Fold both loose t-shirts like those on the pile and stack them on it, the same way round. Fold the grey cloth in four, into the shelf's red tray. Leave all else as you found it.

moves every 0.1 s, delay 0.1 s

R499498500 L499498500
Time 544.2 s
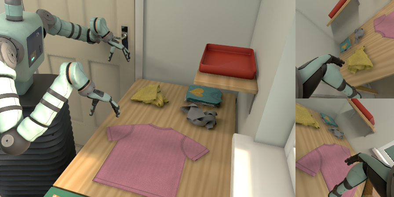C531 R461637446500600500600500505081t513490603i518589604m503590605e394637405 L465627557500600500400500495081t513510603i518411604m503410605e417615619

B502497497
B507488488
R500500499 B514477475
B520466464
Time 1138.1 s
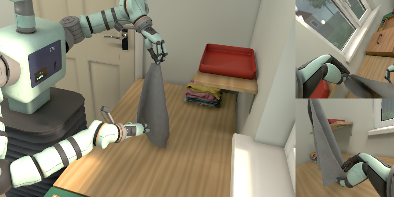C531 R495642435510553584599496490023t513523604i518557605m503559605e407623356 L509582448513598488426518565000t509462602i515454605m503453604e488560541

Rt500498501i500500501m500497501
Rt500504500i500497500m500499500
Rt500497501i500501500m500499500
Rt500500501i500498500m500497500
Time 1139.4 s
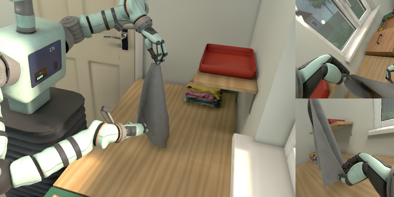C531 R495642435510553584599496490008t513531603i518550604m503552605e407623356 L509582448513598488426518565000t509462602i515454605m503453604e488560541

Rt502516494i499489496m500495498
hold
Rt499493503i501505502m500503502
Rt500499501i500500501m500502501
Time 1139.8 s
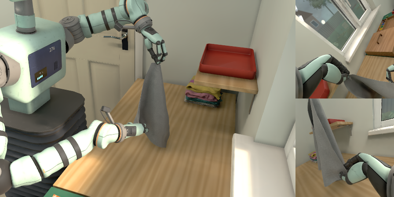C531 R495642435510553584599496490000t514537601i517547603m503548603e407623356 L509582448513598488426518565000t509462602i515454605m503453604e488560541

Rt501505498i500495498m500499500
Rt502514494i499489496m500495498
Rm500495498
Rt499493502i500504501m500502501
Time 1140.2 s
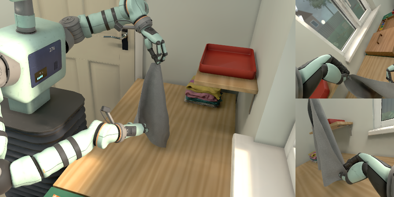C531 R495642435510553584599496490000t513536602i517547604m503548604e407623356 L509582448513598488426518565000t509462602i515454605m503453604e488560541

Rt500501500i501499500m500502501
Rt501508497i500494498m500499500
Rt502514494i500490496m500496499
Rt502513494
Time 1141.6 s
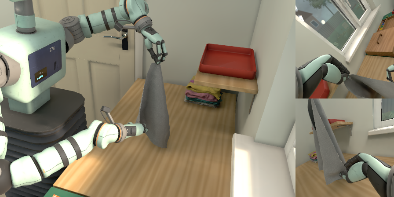C531 R495642435510553584599496490000t513538602i517547605m503546604e407623356 L509582448513598488426518565000t509462602i515454605m503453604e488560541

R498497500499500500500 L498499503
R493488495494501500500 L496501509499498501500
R489480491490502501500 L493502516498496503500
R487477490488502501500 L492502519498496503500
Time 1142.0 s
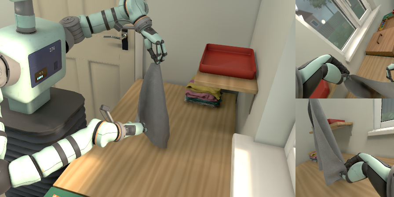C531 R494641433511556582599496490000t513538602i518547604m503546604e407622355 L509582449513598488425518564000t509462602i515454605m503453604e488560543

R487477490488502500500 L492502519498497503500
R487477490488502500500 L492503518498496503500
R488477491488502501500 L492504519498496503500
R488476496488502502500 L492505521498496503500
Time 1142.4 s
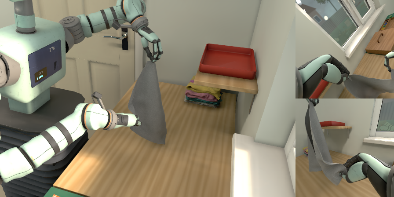C531 R488632428513570570599494487000t514538602i518547604m503546604e405613350 L505584457509598485421517559000t509462602i515454605m503454604e485561551

R489476500488502502500 L492506522498495503500
R489477502488502502500 L492507523498495503500
R489477502488502502500 L493507523499495503500
R489477501488502502500 L493506523499495503500
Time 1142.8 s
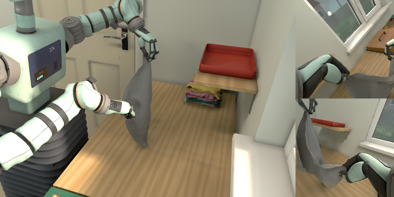C531 R483622426514582555599494484000t514538602i518547604m503546604e410602347 L502588466506598482416515553000t509462602i515454605m503454604e481561561

R489477501487502502500 L492506523499495503500
R489477501487502502500 L491507523498494502500
R489478501488502502500 L491507522498495502500
R490480505488503502500 L491508519499496503500
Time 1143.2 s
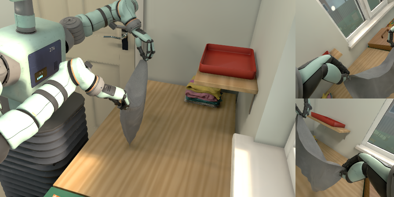C531 R479613426513592538598493482000t514539602i518547604m503546604e416589348 L499591477504598480412513545000t509462602i515454605m503454604e475561571

R491482508488503502500 L491509517499496503500
R493483508488503502500 L492510516498495503500
R493484508488504502500 L491510515498495502500
R492484508488504502500 L490509515498496503500
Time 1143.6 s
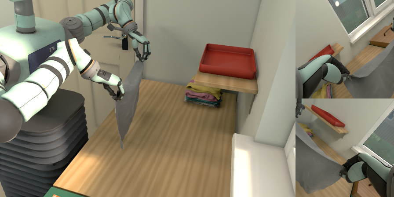C531 R475605428512597520597492479000t514539602i518547605m503546604e425575353 L495596484502597477408511538000t509462602i515454605m503454604e468562578

R492485507490504502500 L491508514498497503500e487504512
R495490504494502501500 L495504509499498501500e493505507
hold
hold
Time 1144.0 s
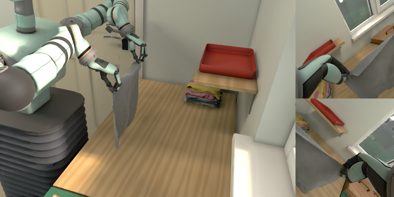C531 R473600430511599505596491475000t514539602i518547605m503546604e431562360 L492600490500597474406509533000t509462603i515454605m503454604e462562584

hold
hold
hold
hold
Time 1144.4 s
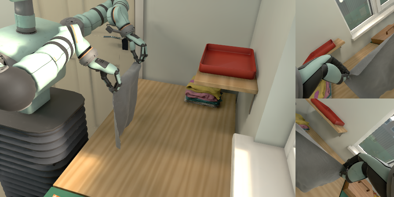C531 R473600430510599505596491475000t514539602i518547605m503546604e431562360 L492600490500597474406509533000t509462603i515454605m503454604e462562584

R498499500
hold
hold
hold
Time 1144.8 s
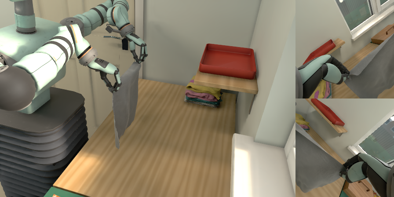C531 R473600430511599505596491475000t514539602i518547605m503546604e431562360 L492600490500597474406509534000t509462603i515454605m503454604e462562584

hold
hold
hold
R501498499 L500499499
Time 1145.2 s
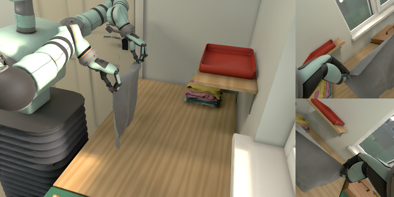C531 R473600430510599505596491475000t514539602i518547605m503546604e431562360 L492600490500597474406509534000t509462603i515454605m503454604e462562584

R510499495 L509499496
R519499492500500499500 L519499493500500499500
R523500491500500498500 L524500491499500498500
R524500491499500498500 L524500491499500498500
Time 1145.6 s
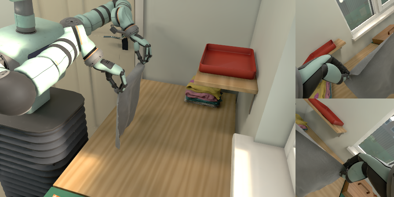C531 R479600428511599505596490475000t514539602i518547605m503546604e431565360 L498600488501597474406510534000t509462603i515454605m503454604e465564582

R523499492499500498500e504515500 L523499492500500498500
R522499492e504517500 L523498492499499497500
R522499491500500498500 L523498492
R523499491500500497500 L523499492500500498500
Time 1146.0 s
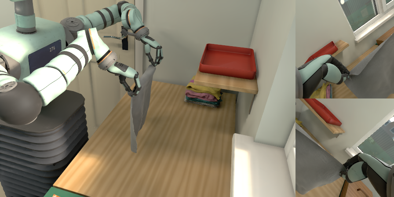C531 R490600424513599504596488475000t514539602i518547605m503546604e432571360 L509600484503596473406513533000t509462603i515454605m503454604e470568578

R522501492 L522500492500500498500
R521502493499500498500 L521501492499500498500
R520502493499500498500 L520502493
R519501493500500498500 L519502494
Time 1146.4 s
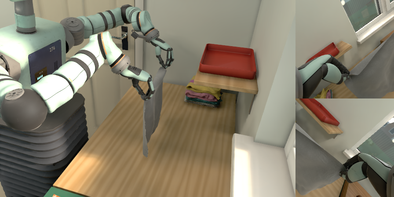C531 R501601421515599503596486476000t514539602i518547605m503546604e434575361 L520601481505596472407514533000t509462603i515454605m503454604e475571573

R519501493500500498500 L519502493499500498500
R520502493 L520501492
R520502493500501498500 L520501493500499498500
R518502493 L519502494
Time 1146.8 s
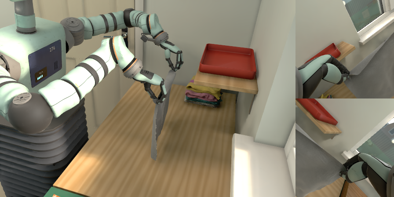C531 R511603418517599503596484475000t514539602i518547605m503546604e436579363 L530603478506596472407516533000t509462603i515454605m503454604e479574569

R511505496 L511505496
R503508498 L503508498499500499500
R500510500 L500509499
R498510500 L498510500
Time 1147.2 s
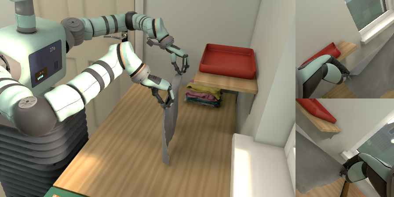C531 R515606416518598503595483475000t514539602i518547605m503546604e437582364 L535606476508596471407517533000t509462603i515454605m503454604e481577566

R494510501 L494511502501500500500
R489511503500500501500 L489511503501500502500
R486511504500500502500 L486511504
R485511504501500503500 L485511505501500502500
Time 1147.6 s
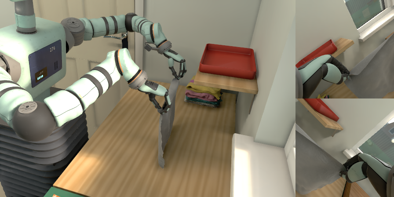C531 R512612417517598503595484475000t514539602i518547605m503546604e437585363 L532612477506596472407516533000t509462603i515454605m503454604e480579567

R483512505 L483511505501500503500
R481512506501500502500 L481512505
R481512506501500503500 L481512506501500502500
R481512506 L481512506501500503500
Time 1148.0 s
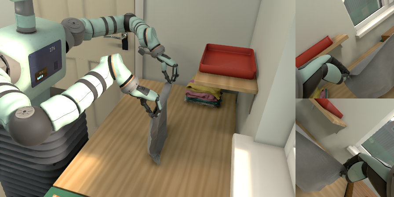C531 R505618420514599504596488475000t514539602i518547605m503546604e435587362 L524618480503596473406513533000t509462603i515454605m503454604e478581570

R480512506500500502500 L480512505501500502500
R480512506500500503500 L480512505501500502500
R481513506501500503500 L481512506501500503500
R481513505501500502500 L481512506
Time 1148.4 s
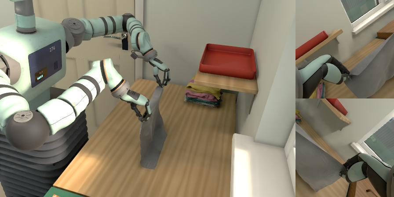C531 R497624422510599504596491475000t514539602i518547605m503546604e433589361 L516624482500597474406509533000t509462603i515454605m503454604e475582574

R482512505501500502500 L482512505501500502500
R483511505501500503500 L483512505501500503500
R484511505 L484512505501500502500
R484512505500500502500 L483512505501501502500
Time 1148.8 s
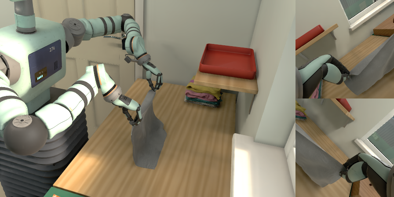C531 R489630425507600506597495475000t514539602i518547605m503546604e432592360 L508630485497597475406505533000t509462603i515454605m503454604e473583577

R483511505500500503500 L483511505501500503500
R483511505501500503500 L484511505501500503500
R484512505501500502500 L484511505501500502500
R485511505501500502500 L485510504501500502500
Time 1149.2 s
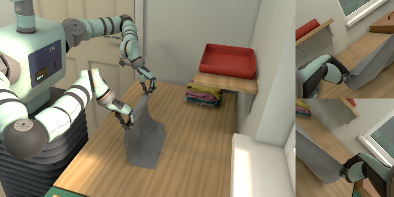C531 R482636427503600507597498475000t514539602i518547605m503546604e431594360 L501636487493597477406501533000t509462603i515454605m503454604e471585579

R490506503 L490506502
L496501501
hold
hold
hold
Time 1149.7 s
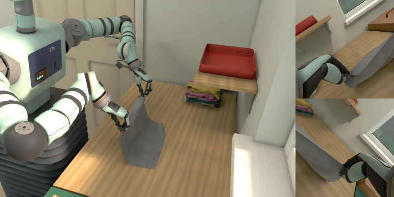C531 R479639428502600507597500475000t514539602i518547605m503546604e431597360 L498639488492597477406500533000t509462602i515454605m503454604e470586580

hold
hold
L500499499
hold
L499498499
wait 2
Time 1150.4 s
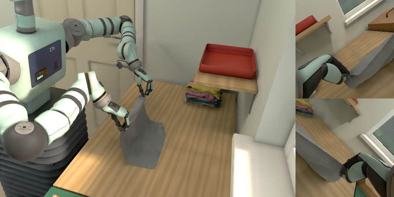C531 R479639428502600507597500475000t514539602i518547605m503546604e431596360 L498639488491597477406500533000t509462602i515454605m503454604e470586579

R506491497499500499500 L506491498500500499500
R513484495499500498500 L513484495499500498500
R516482494500500498500 L516482494499500497500
R516482494500500498500 L516482494499500497500
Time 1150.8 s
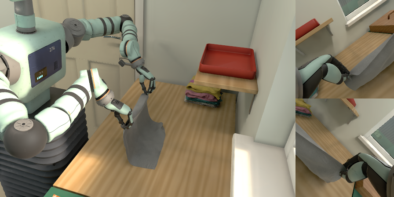C531 R483635427503600506597498475000t514539602i518547605m503546604e431594360 L502634486493597476406502534000t509462603i515454605m503454604e471585579

R515482494499500497500 L516482494499500498500
R515481494499500497500 L516481494499500498500
R516481494499500498500 L515481495499500497500
R515482494499500498500 L515482495
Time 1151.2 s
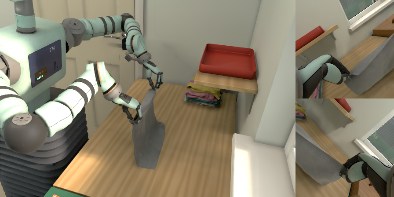C531 R491627424507600505597495475000t514539602i518547605m503546604e432590360 L510627484496597475406505534000t509462603i515454605m503454604e473583576

R515482495500500497500 L515482494499500498500
R515482495500500497500 L515482494499500497500
R514482495499500497500 L514482495499499497500
R514482495499500497500 L514482495500499497500
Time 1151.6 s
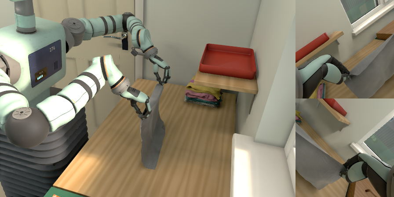C531 R498619422510599505596491475000t514539602i518547605m503546604e434587361 L517619481500597474406509534000t509462603i515454605m503454604e475581574

R514482495 L514481495499500497500
R514482494500500498500 L514481495
R513482494499500497500 L514482495499500498500
R513482495499500497500 L514483495499500497500
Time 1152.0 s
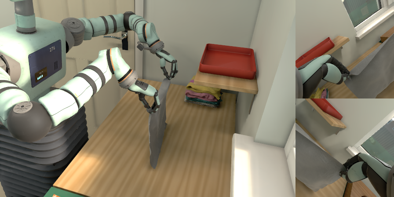C531 R505612419513599504596488475000t514539602i518547605m503546604e435584362 L525612479503596473406512533000t509462603i515454605m503454604e478579571

R511485496500500498500 L511485495
R508488497500500498500 L507488496500500498500
R506489498499500498500 L506489498500500498500
R506489498499500498500 L506489498499500498500
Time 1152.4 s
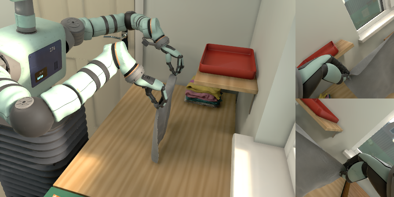C531 R510606418516599503596485475000t514539602i518547605m503546604e436581363 L530606478506596473407515534000t509462603i515454605m503454604e480578568

R506489497500500498500 L506489497
R506490497500500498500 L506490497499500498500
R504492498 L504491498
R501494499 L502493499
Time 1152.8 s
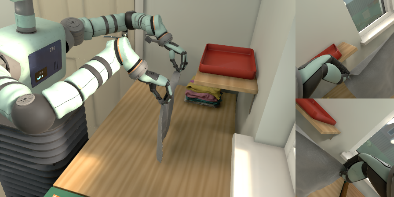C531 R514602417518598503595483475000t514539602i518547605m503546604e437580364 L533602477508595471407518533000t509462603i515454605m503454604e481577566

R501494499 L501494499
R501494499 L501494499
hold
hold
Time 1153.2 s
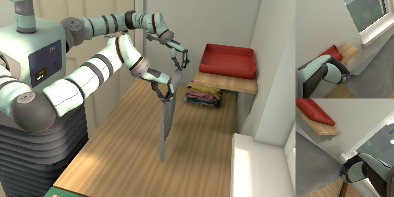C531 R515600416519598502595483475000t514539602i518547605m503546604e438579364 L534600476508595471407518533000t509462603i515454605m503454604e481576565

R498498500 L498498500
hold
hold
hold
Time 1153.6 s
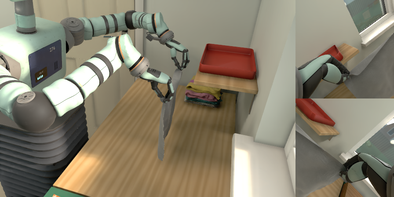C531 R515600416519598502595483475000t514539602i518547605m503546604e438579364 L534600476508595471407518533000t509462603i515454605m503454604e481576565

hold
hold
hold
hold
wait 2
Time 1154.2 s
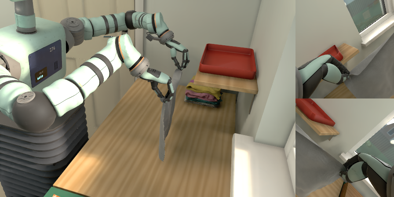C531 R515600416519598502595483475000t514539602i518547605m503546604e438579364 L534600476508595471407518533000t509462603i515454605m503454604e481576565

hold
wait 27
R499500500 L499502500499503498500e499502502
R499502500 L500506500497507495500
R498503500 L500508500496509493500
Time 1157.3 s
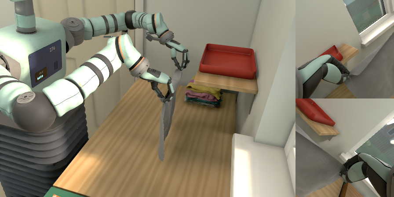C531 R515601416519598502595483475000t514539602i518547605m503546604e438579364 L534601476509595470408519535000t509462603i515454605m503454604e481576566

R498503500 L500508500496509493500
R499503500 L500508500496508494500
R499503500 L500507500496508494500
R499503499 L500507500496508493500
